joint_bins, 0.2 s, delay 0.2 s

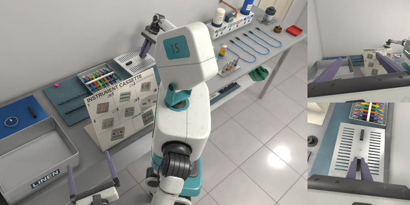R joints 106 100 -107 49 -65 92 -99, 269 -708 949, 29 33 -90, 75 -66 0, 14. L joints 8 34 44 123 -61 91 -18, 362 262 1197, 42 -90 -7, -88 -43 22, 128. Torso joints 386. Base. Camera 180 764 2093, -2 -68 -73, -99 -9 11

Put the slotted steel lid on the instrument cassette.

123 125 128 154 130 113 156 0 128 128 128 128 128 128 128 255 128 128 128 128
